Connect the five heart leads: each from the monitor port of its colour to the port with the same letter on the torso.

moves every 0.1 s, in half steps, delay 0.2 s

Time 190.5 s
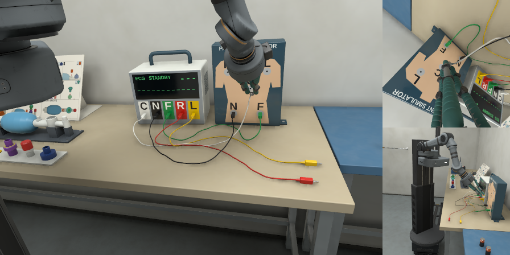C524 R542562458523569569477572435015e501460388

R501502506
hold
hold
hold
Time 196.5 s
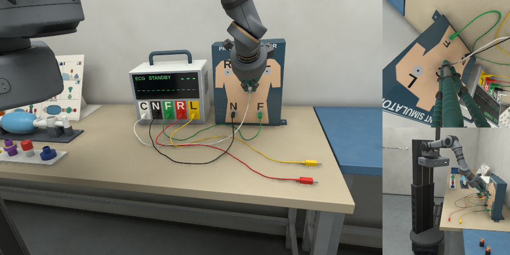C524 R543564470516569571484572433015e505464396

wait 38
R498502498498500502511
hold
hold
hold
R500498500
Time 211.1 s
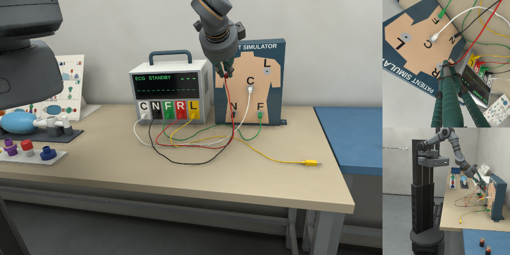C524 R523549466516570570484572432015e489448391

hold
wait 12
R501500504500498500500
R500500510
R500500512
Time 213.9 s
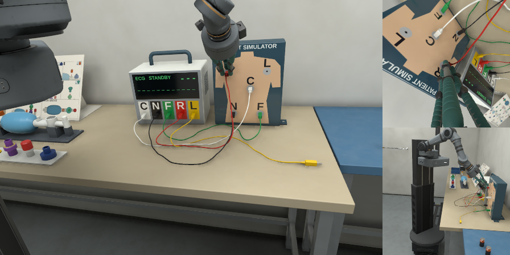C524 R524549472515569570485572432015e491449395

R500494526504498499500e494512501
R500494528e494514501
R501494533507496497500e499508508
R500494538509496497500
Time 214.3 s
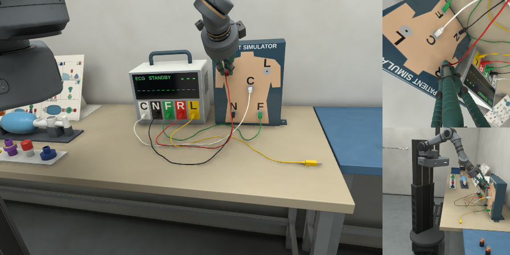C524 R524549473515569570485572432015e490450396

R501504506500500500500
hold
hold
R499504506500500500500
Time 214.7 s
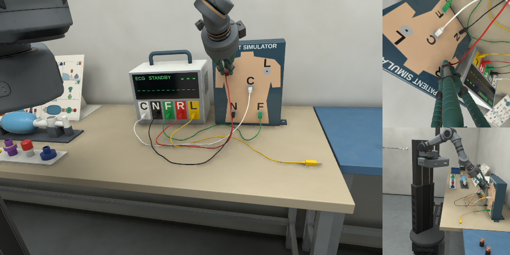C524 R524549474515570570485572432015e490449396

hold
hold
R500502502
R498504500
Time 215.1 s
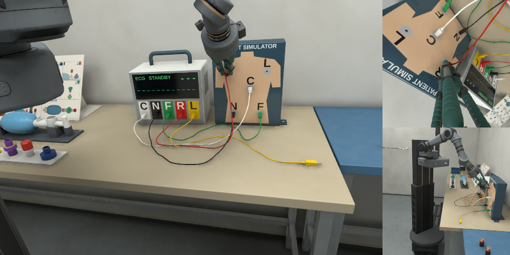C524 R524549474515569570485572432015e490449396

hold
hold
hold
hold
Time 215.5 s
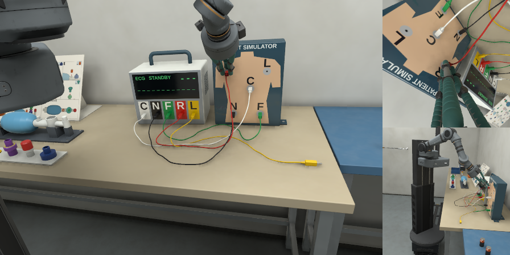C524 R524549474515569571485572432015e490450395

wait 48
R498502500500500500511
hold
hold
hold
R500498498
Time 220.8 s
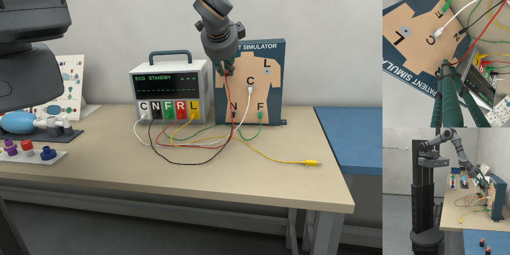C524 R524549473515569571485572432026e490450395

R502484484498504500500
R504466464498512500500
R512474447500522500500
R522498439500532502500
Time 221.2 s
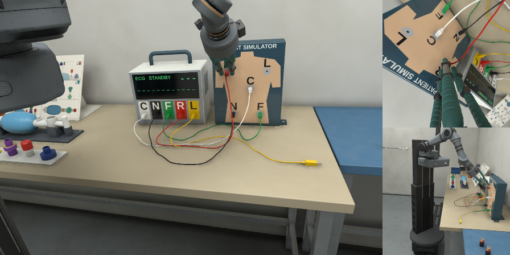C524 R524547471517570570484572432026e489448394

R532522440498538502500
R533536446498538502500e464538472
R532542448498538502500
R530542448498538502500
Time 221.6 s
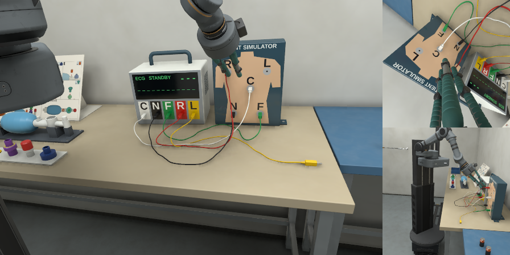C524 R529548459533570563467571438026e483446387

R530542450498538502500e475544492
R532544450498538500500e491534507
R534544449498540500500e500528514
R535544447498540500500e507526519
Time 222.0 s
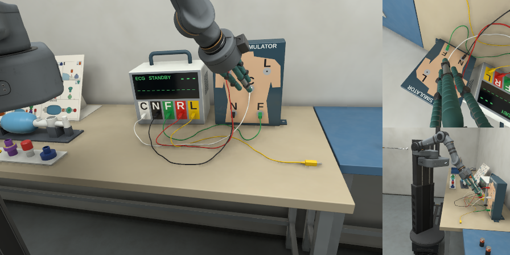C524 R537558447550572549449570450026e476458384

R535542447500540500500e515524523
R533544446500540500500
R533544446498540498500
R535542447498540498500
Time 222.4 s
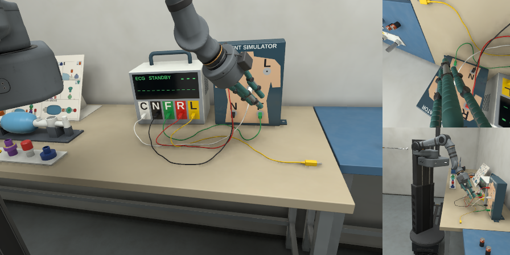C524 R544567435561572532436569467026e479463388

R533542446501540496500
R533542446501540496500
R530542448499538496500
R532540450498538498500
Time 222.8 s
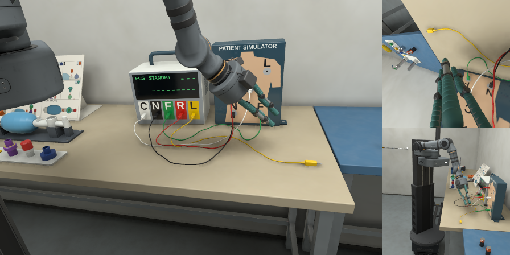C524 R550576425568571516430570484026e482469391

R534542451500540498500
R536544453500540498500
R532540464498532498500
R528532476498524498500
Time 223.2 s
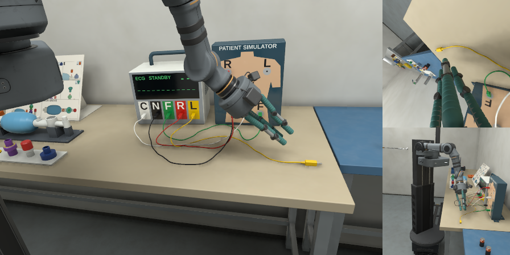C524 R557585414571571496430571504026e487478396

R518520487500516498500
R509510495
R502502498500502500500
hold
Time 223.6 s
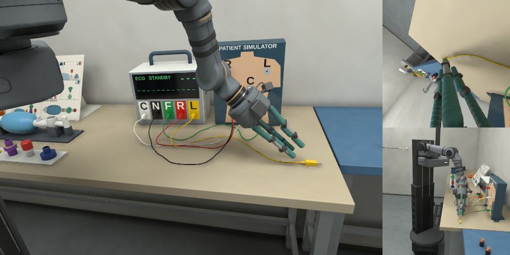C524 R562591410570570484432572515026e493486400

hold
hold
R527510494500500498500
R550520490
R544526491
